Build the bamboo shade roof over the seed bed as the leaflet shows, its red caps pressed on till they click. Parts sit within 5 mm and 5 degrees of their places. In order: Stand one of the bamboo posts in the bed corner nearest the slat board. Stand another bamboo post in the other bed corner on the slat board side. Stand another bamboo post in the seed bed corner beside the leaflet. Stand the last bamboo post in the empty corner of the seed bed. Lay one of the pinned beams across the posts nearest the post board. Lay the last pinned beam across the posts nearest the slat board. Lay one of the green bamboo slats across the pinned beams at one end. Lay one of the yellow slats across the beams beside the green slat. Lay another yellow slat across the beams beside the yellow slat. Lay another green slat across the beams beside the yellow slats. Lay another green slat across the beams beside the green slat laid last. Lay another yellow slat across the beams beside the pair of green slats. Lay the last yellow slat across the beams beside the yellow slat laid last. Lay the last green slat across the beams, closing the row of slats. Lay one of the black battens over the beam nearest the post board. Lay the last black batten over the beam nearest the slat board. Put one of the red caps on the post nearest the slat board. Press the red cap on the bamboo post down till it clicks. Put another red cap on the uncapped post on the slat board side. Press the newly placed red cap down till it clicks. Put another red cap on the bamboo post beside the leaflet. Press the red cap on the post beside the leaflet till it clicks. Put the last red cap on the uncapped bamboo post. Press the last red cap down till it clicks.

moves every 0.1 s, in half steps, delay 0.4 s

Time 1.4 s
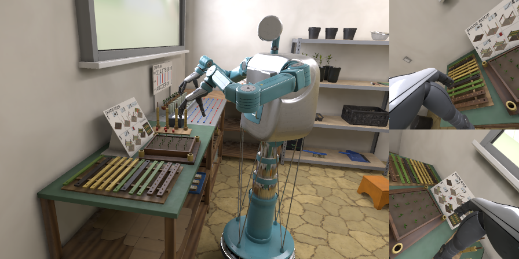C519 R495586680500600500402500478096t515488623i521606624m504606625e565568732 L498591569500600500598500522096t515512623i521394624m504394625e551557508

hold
B504502500
B513508499
B525516499
B536523499
B545528499
B549531498
B550531498
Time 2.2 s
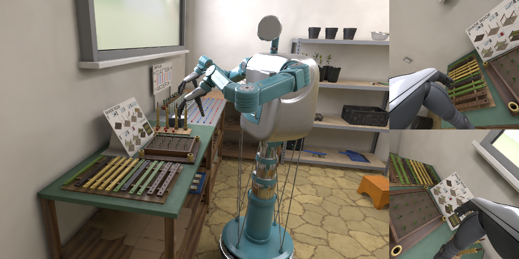C519 R493586678500600500402500478096t515488623i521606624m504606625e564568730 L496591567500600500598500522096t515512623i521394624m504394625e549557507

B547530498
B541526498
B532520498
B521512499
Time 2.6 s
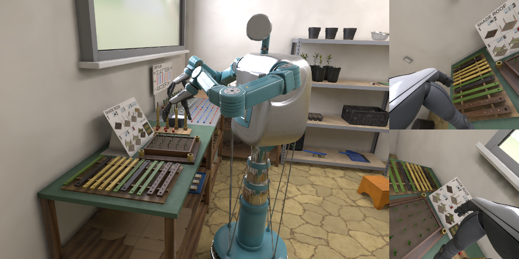C519 R476586661500600500402500479096t515488623i521606624m504606625e549568715 L479591551500600500598500521096t515512623i521394624m504394625e534557492

B508505500
hold
hold
hold
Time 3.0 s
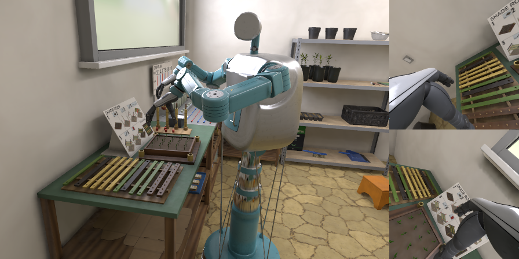C519 R463586648501600500402501479096t515488623i521606624m504606625e534568700 L465591538500600500598500521096t515512623i521394624m504394625e518557477

hold
hold
hold
hold
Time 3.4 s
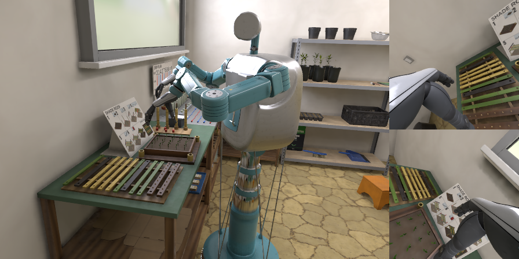C519 R462586648500600500402500479096t515488623i521606624m504606625e533568699 L464591537500600500598500521096t515512623i521394624m504394625e516557475

hold
hold
R494506526500504500500t500505501i500495501m500494500
R488512556500508500500t500511501i500489501m500489500
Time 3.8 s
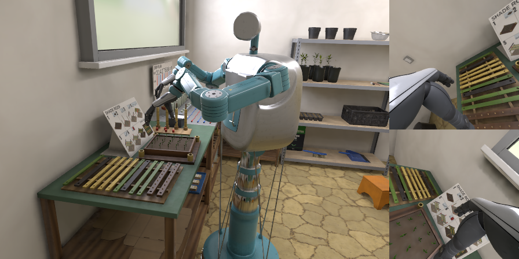C519 R462586647500600500402500479096t515488623i521606624m504606625e533568699 L464591537500600500598500521096t515512623i521394624m504394625e516557475

R480518590500514500500t500511501i500488501m500488500
R475522615500518500500t500512500i500488500m500488500
R471526629500524500500t500512500i500489500m500488500
R471526633502526501500t500512500i500489500m500488500
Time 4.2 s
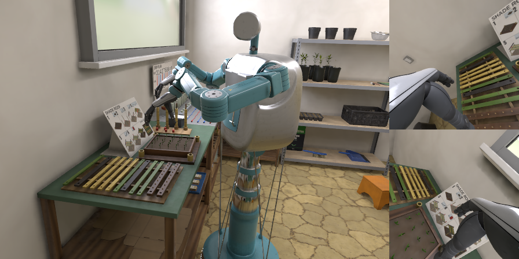C519 R461586649500600500402500480096t515489623i521604625m504605625e533569699 L464591537500600500598500521096t515512623i521394624m504394625e516557475

R468526634502530501500t500513500i500489500m500488500
R466526633503532499500t500511500i500489500m500488500
R462526633503536499500t500510500i500489500m500489500
R460526632502540501500t500508500i500494500m500495500
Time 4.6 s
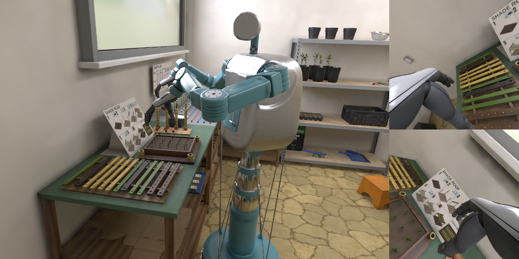C519 R455592675500600499400500495066t515506624i521586626m504587625e540574698 L464591537500600500598500521096t515512623i521394624m504394625e516557475

R458526631503544502500t500502500i500496500m500496500
R458526628503548502500t500499500m500499500
R455528624502550501500t500505499i500495499m500496499
R459528615502548501500t500502500i500500499m500499500
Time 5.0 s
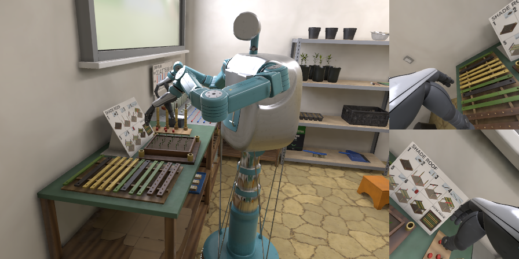C519 R448597702501600499402501519039t515519624i521573626m504573625e540574698 L464591537500600500598500521096t515512623i521394624m504394625e516557475

R470524584503536502500t500505499i500497499m500498499
R481520549503520502500t500499500i500502500m500501500
R490514522503510502500
R495510509i500502501
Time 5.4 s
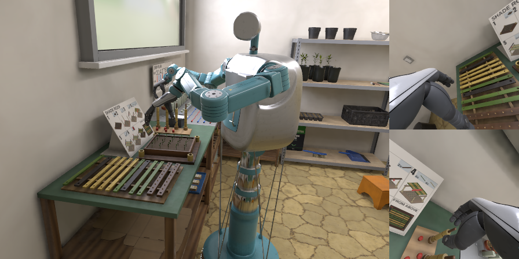C519 R439604728501600498413502550032t515523624i521569625m504570625e531568698 L464591537500600500598500521096t515512623i521394624m504394625e516557475

hold
hold
R498500499
hold
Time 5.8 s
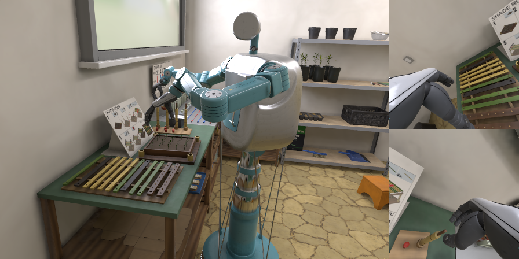C519 R436608737500600500421500561032t515523624i521570625m504570625e522566695 L464591537500600500598500521096t515512623i521394624m504394625e516557475

R500500500
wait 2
R501526498
R502554497
R501574498
R500576500
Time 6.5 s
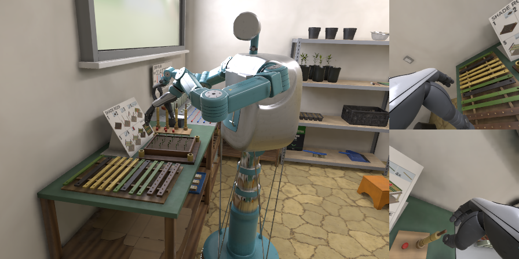C519 R436608738500600500421500562033t515523624i521571626m504571625e522567695 L464591537500600500598500521096t515512623i521394624m504394625e516557475

R498562499
R501544498
R500524500
R500512500500500500500
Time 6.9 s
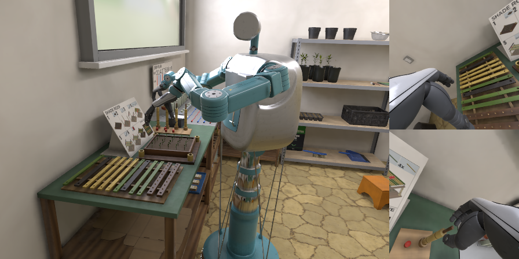C519 R436617737500600500421500562033t515523624i521571626m504571625e522570693 L464591537500600500598500521096t515512623i521394624m504394625e516557475

hold
R500502500
R500502500
hold
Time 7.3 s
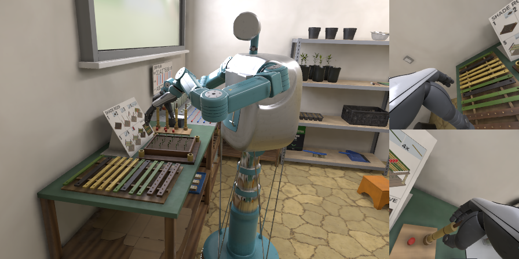C519 R436627737500600500421500562033t515523624i521571626m504571625e520573691 L464591537500600500598500521096t515512623i521394624m504394625e516557475

hold
hold
Rt500504501i501496500m499496501
Rt500505501
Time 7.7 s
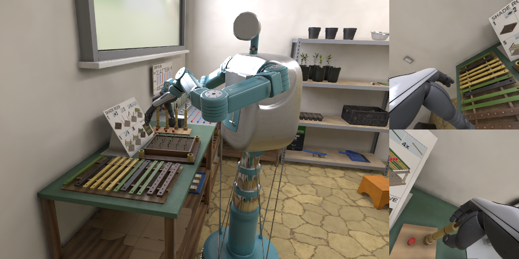C519 R436628737500600500421500562033t515523624i521571626m504571625e520574691 L464591537500600500598500521096t515512623i521394624m504394625e516557475

Rt500506501
Rt500507500i500496500m500495500
Rt501508499m501495499
Rt501509499i500496500m501495499
Rt501509499i500496500m500494499
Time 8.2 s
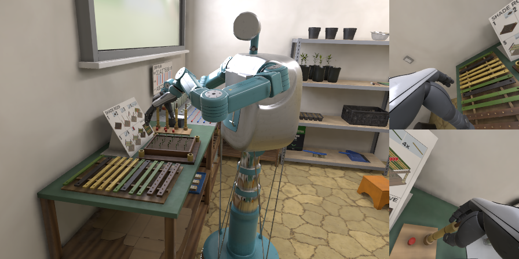C519 R436628737500600500421500562026t515526625i522567626m503567626e520574691 L464591537500600500598500521096t515512623i521394624m504394625e516557475

Rt501509499
Rt500511498m500494499
Rt500512497i500496500m501493498
Rt499512496
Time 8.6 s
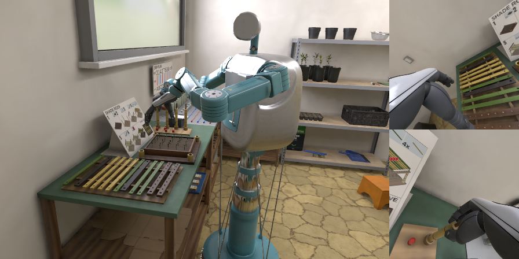C519 R436628737500600500421500562014t516534625i522564626m504563625e520574691 L464591537500600500598500521096t515512623i521394624m504394625e516557475

Rt498512496i500494499
hold
hold
R500476500
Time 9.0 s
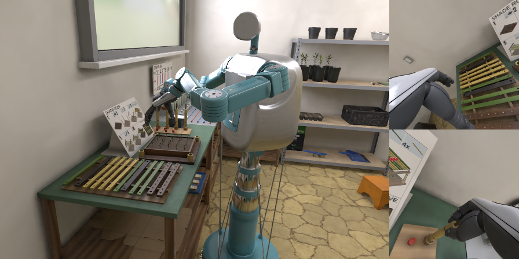C519 R436628737500600500421500562012t516536625i522564627m504561626e520574691 L464591537500600500598500521096t515512623i521394624m504394625e516557475

R499448497
R499426481
R498424455500498500500
R495438416500494500500
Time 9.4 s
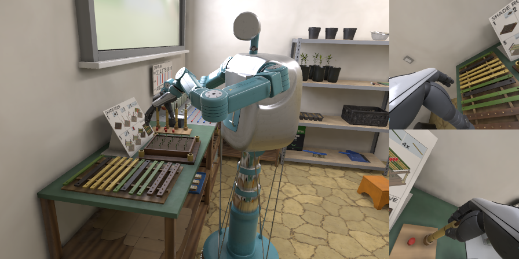C519 R436628737500600500421500562011t516536625i523564627m504562626e520574691 L464591537500600500598500521096t515512623i521394624m504394625e516557475

R494458383498492499500
R494470367498492499500e516512500
R494472363498494499500e503512495
R494474363498492499500
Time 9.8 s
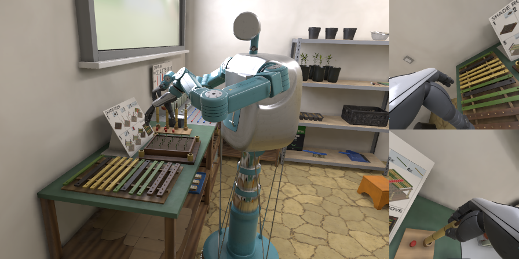C519 R436615733500600500421500561011t515537625i523564627m504562626e524571694 L464591537500600500598500521096t515512623i521394624m504394625e516557475

R491476361497492501500
R490480362497492501500
R488482361498492499500
R486486362500490500500
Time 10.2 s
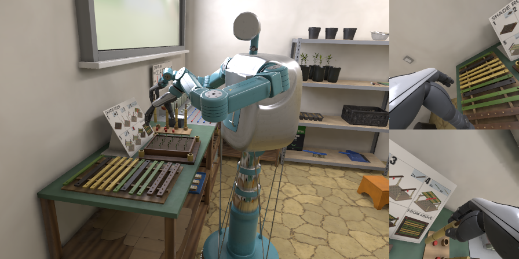C519 R435607704500600501418500557011t515537625i523564627m504562626e527573694 L464591537500600500598500521096t515512623i521394624m504394625e516557475

R486494362500490500500
R482506364498490499500
R479516365498490499500
R482522364500490500500
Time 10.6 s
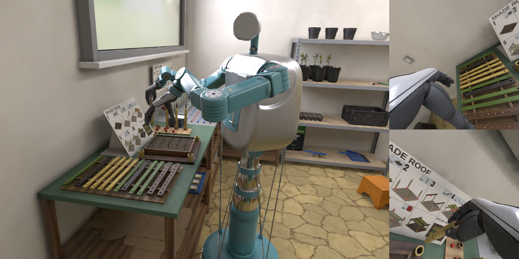C519 R433603678500600500415500553011t515537625i523564627m504562626e520577688 L464591537500600500598500521096t515512623i521394624m504394625e516557475

R485524364499490502500
R492522363497492501500
R496518364498494499500e464512414
R499516370500494500500e469506417
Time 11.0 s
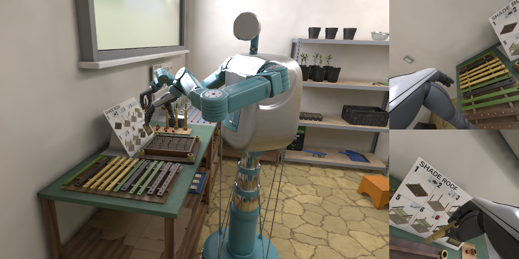C519 R429604646500600500411500546011t515537625i523564627m504562626e509583675 L464591537500600500598500521096t515512623i521394624m504394625e516557475

R502518385
R503520423
R503520460
R501516487
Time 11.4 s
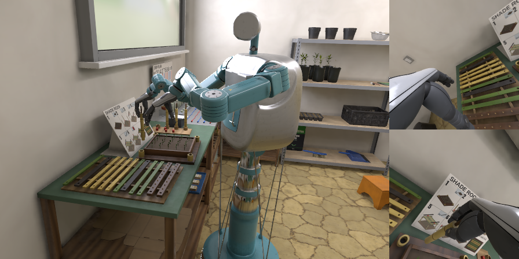C519 R428608618500600500409500541011t515537625i523564627m504562626e501588657 L464591537500600500598500521096t515512623i521394624m504394625e516557475

R501510498
R500506500
hold
hold
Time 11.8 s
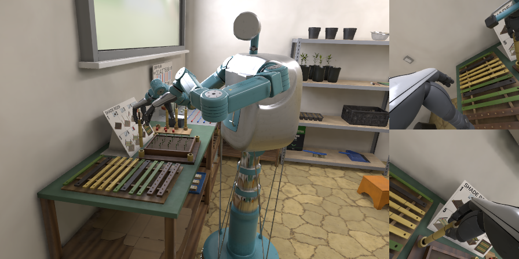C519 R428612603500600500408500540011t515537625i523564627m504562626e498589645 L464591537500600500598500521096t515512623i521394624m504394625e516557475

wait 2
R502502501
R502506501501500503500
R503510499502500504500
R503512499502500504500
R503512499502500504500
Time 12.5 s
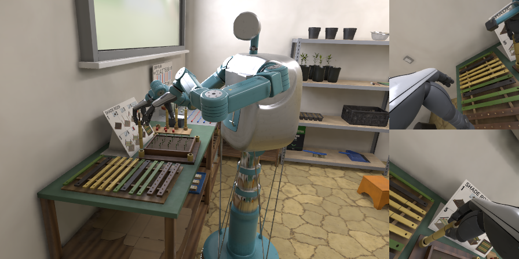C519 R428613603500600500408500540011t515537625i523564627m504562626e499589645 L464591537500600500598500521096t515512623i521394624m504394625e516557475

R503512499
R503512499501500503500
R502512501
R500512500
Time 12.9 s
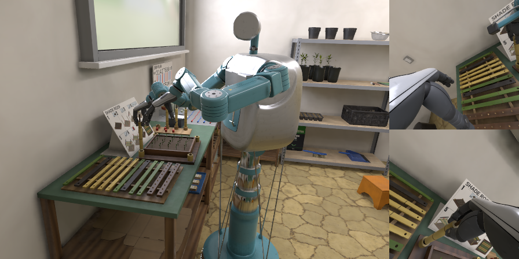C519 R429615603498600501408498540011t515537625i523564627m504562626e500590645 L464591537500600500598500521096t515512623i521394624m504394625e516557475

R500510500
R501510498
R500512500
R500512500
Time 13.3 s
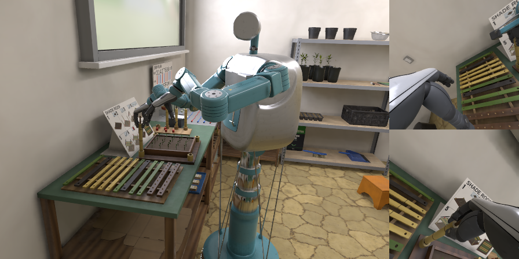C519 R429618603496600502408496540011t515537625i523564627m504562626e501592645 L464591537500600500598500521096t515512623i521394624m504394625e516557475

R500512500
R500512500
R500512500
R500512500
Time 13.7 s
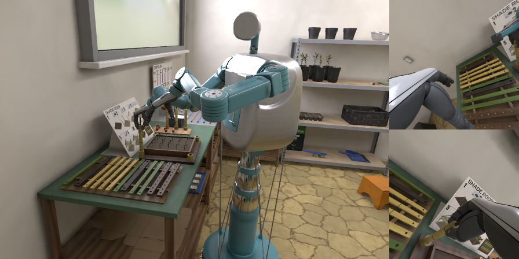C519 R429620603496600502408496540011t515537625i523564627m504562626e502592645 L464591537500600500598500521096t515512623i521394624m504394625e516557475

R500512500
R500512500
R500512500
R500510500
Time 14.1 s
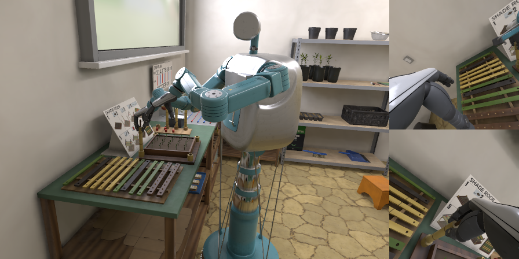C519 R429623603496600502408496540011t515537625i523564627m504562626e502593645 L464591537500600500598500521096t515512623i521394624m504394625e516557475

R500508500
R500506500
R500504500
hold
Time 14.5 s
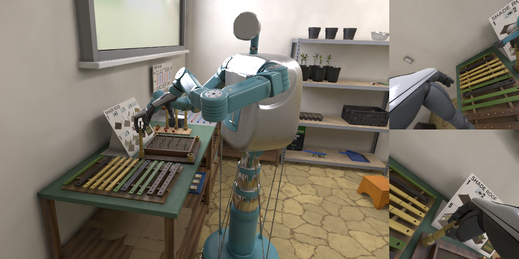C519 R429625603496600502408496540011t515537625i523564627m504562626e503594645 L464591537500600500598500521096t515512623i521394624m504394625e516557475

R500502500
hold
hold
Rt499504499i500497500m500496499
Rt501500500i500499500m500499500
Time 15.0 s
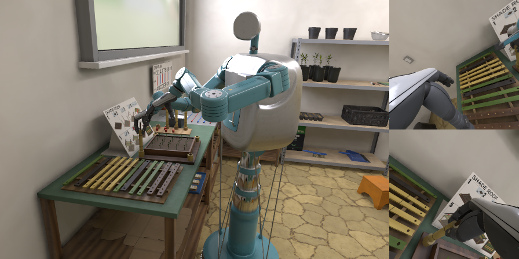C519 R429626603496600502408496540011t515537625i523564627m504562626e504594645 L464591537500600500598500521096t515512623i521394624m504394625e516557475

Rt500499500i500501500m500501500
Rt500499500i500502500m500502500
Rt499498500i500503500m500503500
Rt500498500i500503500m500503500
Rt500491499i499506499m500507499
Rt500489499i498506498m500508499
Rt500491499i498503498m500504499
hold
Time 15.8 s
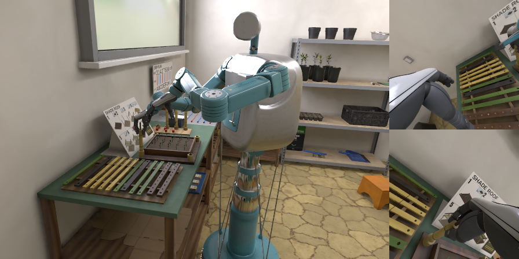C519 R429627603496600502408496540017t515534625i523566627m504564627e504594645 L464591537500600500598500521096t515512623i521394624m504394625e516557475

Rt500499500
Ri500499500
R500486500 L499504486
R500460500 L496514463
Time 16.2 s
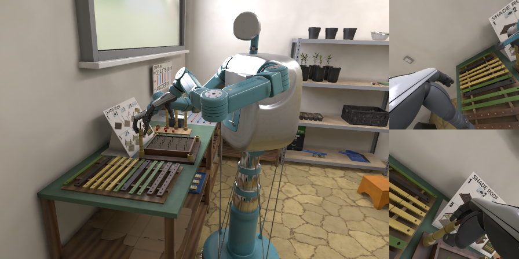C519 R429627603496600502408496540032t515524624i522572625m504571626e504594645 L464591537500600500598500521096t515512623i521394624m504394625e516557475

R501434498e477480503 L493524429
R501416498e471472502 L490534397
R504418516501496498500 L490540378
R514432547501488498500 L491542372
R528462583501482498500 L493538389
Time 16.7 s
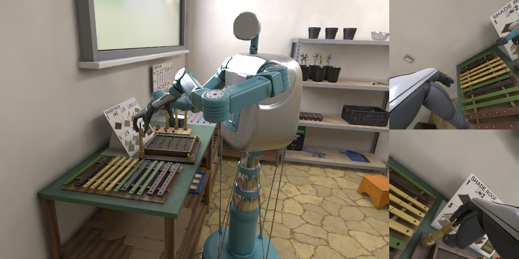C519 R429623603496600502408496540032t515523624i521570625m504571625e503593645 L463592534500600500598500521096t515512623i521394624m504394625e518557473

R539492613501476498500 L496528419
R544510627499470497500 L497516450
R546512631499468497500 L497508473
R548506628501468498500 L498504487e506492494
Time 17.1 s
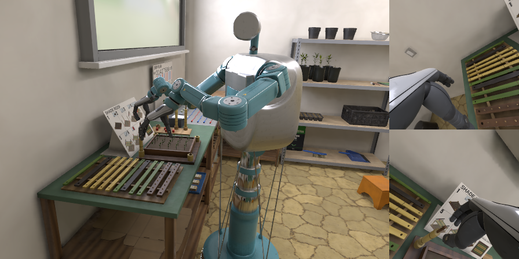C519 R430607607496600502407496536032t515523624i521570625m504571625e499589650 L461600510500600500598500521096t515512623i521394624m504394625e532559458

R550502624501468498500
R550496617499466497500 L501500498
R549486603499466497500e596436574
R548478593501468498500e587468541
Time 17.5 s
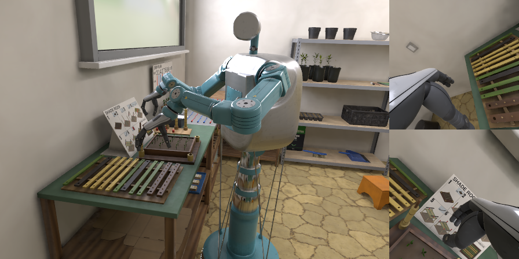C519 R439607632497600501401497517032t515523624i521570625m504571625e514587676 L461604498500600500598500521096t515512623i521394624m504394625e539559453

R557458582501466498500e580492521
R568434574501460498500e568498510 L498500499
R573442584502462497500e564514498
R572472607502468497500e559522490
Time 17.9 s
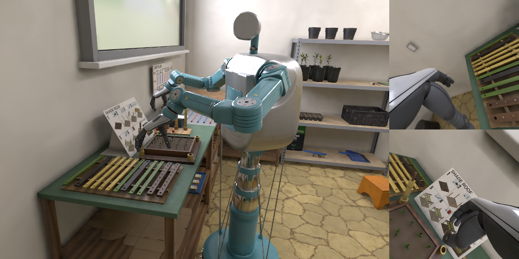C519 R449606657498600500400498492032t515523624i521570625m504571625e535572697 L461605497500600500598500521096t515512623i521394624m504394625e540558452

R566500622500474496500
R561516626500478496500
R557524628502482497500
R556530627502484497500
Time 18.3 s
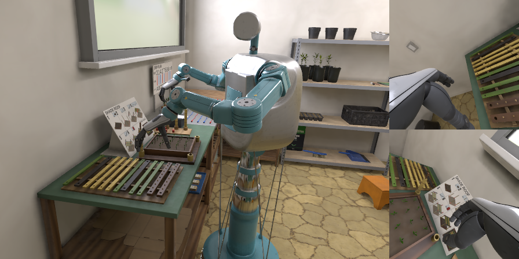C519 R460596671498600500405498469032t515523624i521570625m504571625e550572700 L461605497500600500598500521096t515512623i521394624m504394625e539558452

R553534628500486496500
R550536624500486496500e495470516
R543538609501488498500e490468517
R536536586501490498500
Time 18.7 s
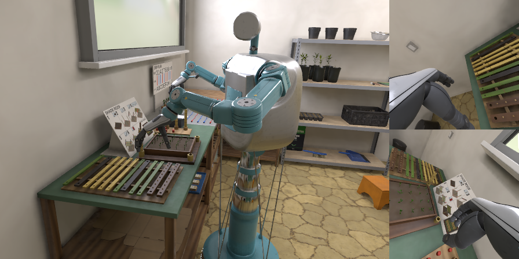C519 R475597699499600500413499451032t515523624i521570625m504571625e559575698 L461605497500600500598500521096t515512623i521394624m504394625e539558452

R523530553
R511524525502498497500
R503516506
R502508501
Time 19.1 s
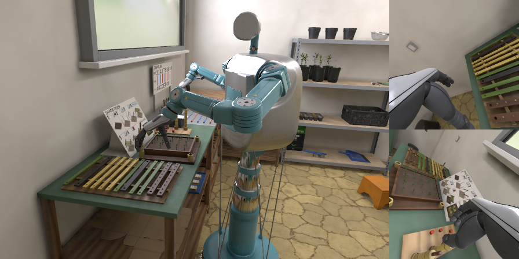C519 R485603724499600499419499442032t515523624i521570625m504571625e558571701 L461605497500600500598500521096t515512623i521394624m504394625e539558452

hold
hold
R500502500
hold
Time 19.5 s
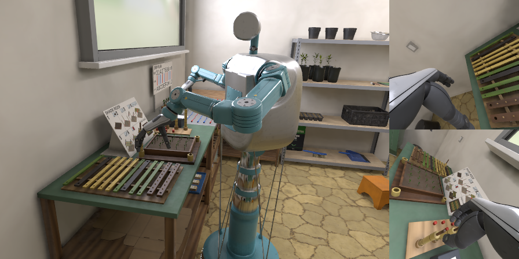C519 R488608731500600500420500440032t515523624i521570625m504571625e556569701 L461605497500600500598500521096t515512623i521394624m504394625e539558452

hold
R501528498
R502556497
R504574498
R503572499
R502562501
